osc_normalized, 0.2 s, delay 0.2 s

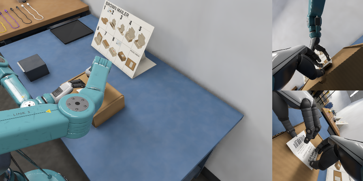R 568 -22 899, 21 1 -98, 4 100 2, 36, tips 15 21 124, 21 71 125, 4 73 125. L 483 -22 909, 77 1 -64, -64 -1 -77, 26, tips 16 -25 123, 22 -66 125, 5 -66 125. Base. Camera 224 -646 1597, 47 49 -73, 72 -69 0

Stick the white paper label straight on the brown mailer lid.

[0.000, 0.000, 0.000, 0.000, 0.000, 0.000, 0.18, -0.006, 0.009, 0.006, -0.004, 0.011, 0.006, 0.000, 0.000, 0.000, -0.112, 0.011, 0.012, 0.008, 0.022, 0.002, 0.29, 0.000, 0.000, 0.000, 0.000, 0.000, 0.000, 0.000, 0.000, 0.000, 0.000, 0.000, 0.000]
